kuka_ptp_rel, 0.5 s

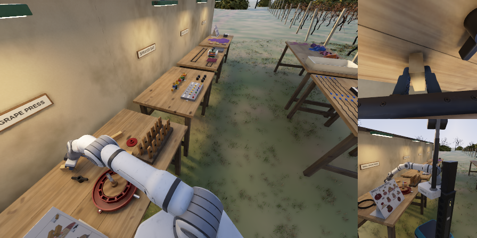R joints -31 80 45 32 34 120, 728 476 37, 20 47 -86, -92 39 0, 26. Torso joints 605. Base. Camera -4 108 844, 64 -38 -67, -50 -86 0

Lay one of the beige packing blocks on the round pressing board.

PTP_REL {A1 0.31, A2 -3.79, A3 4.28, A4 1.17, A5 0.43, A6 -2.64}
GRIP(0.1)
